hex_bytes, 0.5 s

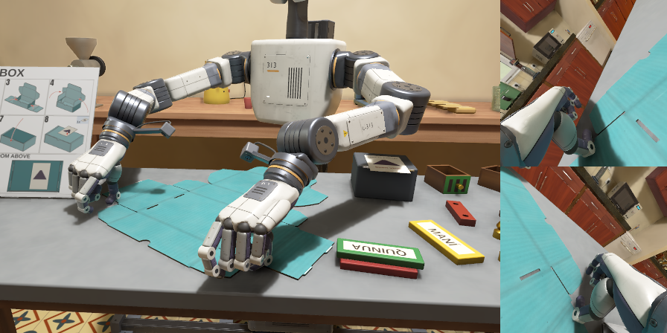R -293 286 599, -13 98 -13, -21 -15 -97, 29, tips 15 16 107, 16 77 107, 6 44 75, -10 40 66, -21 39 59. L -16 281 386, -11 96 -26, 69 26 68, 29, tips 15 -16 107, 16 -77 107, 6 -43 75, -10 -40 67, -22 -39 60. Base. Camera 287, 0 31 95, 100 -1 0

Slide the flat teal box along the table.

8FD71B7BA7DC8476B2B0780F7F87F980080080080080080080080080080080080089C94379C7FE86B9B3B00800800800800800800800800800800800800800800800800800800
